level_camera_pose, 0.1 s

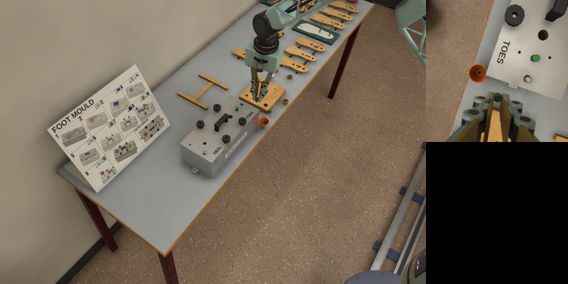R 191 1039 1066, -1 100 1, -90 -1 43, 11. Base. Camera 1187, 0 79 62, 100 -1 0
R548760516499600501410499543011 B500500500

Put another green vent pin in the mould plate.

R546757515500600500418500557000
